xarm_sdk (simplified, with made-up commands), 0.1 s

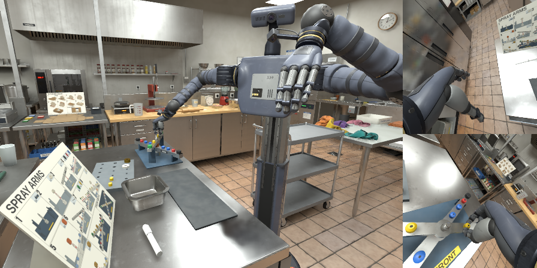R 189 -640 1028, 0 -7 -100, 11 -99 7, 3, tips 17 33 124, 16 57 125, 7 45 63, -10 43 56, -22 42 51. L 563 240 1328, 0 0 -100, -100 0 0, 96, tips 15 12 123, 21 -106 124, 4 -106 125, -13 -107 122, -28 -104 102. Base. Camera 1100 383 1392, -77 -58 -26, -60 80 1
right.set_servo_cartesian([188.5, -640.2, 1027.7, 176.1, 0.4, 6.2])
right.set_gripper_position(27)
right.move_thumb(16.7, 33.3, 124.0)
right.move_index(15.9, 57.4, 125.0)
right.move_middle(6.8, 45.2, 63.1)
right.move_ring(-9.9, 43.5, 55.8)
right.move_little(-21.7, 42.3, 51.1)
left.set_servo_cartesian([562.5, 239.7, 1327.9, 180.0, -0.1, -90.0])
left.set_gripper_position(850)
left.move_thumb(15.1, 12.0, 123.1)
left.move_index(21.1, -105.7, 124.2)
left.move_middle(4.0, -106.2, 125.3)
left.move_ring(-12.5, -106.9, 121.5)
left.move_little(-28.1, -104.4, 102.2)
base.move(0.0, 0.0, 0.0)

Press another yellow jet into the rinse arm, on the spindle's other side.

right.set_servo_cartesian([187.5, -641.0, 1015.7, 176.5, 0.6, 6.1])
right.set_gripper_position(0)
right.move_thumb(19.6, 59.3, 113.9)
right.move_index(21.1, 32.5, 112.9)
right.move_middle(6.8, 45.3, 63.1)
right.move_ring(-10.0, 43.7, 55.5)
right.move_little(-21.9, 42.2, 51.6)
left.set_servo_cartesian([563.3, 237.3, 1328.1, 180.0, 0.0, -90.0])
base.move(-0.2, 0.0, 0.0)
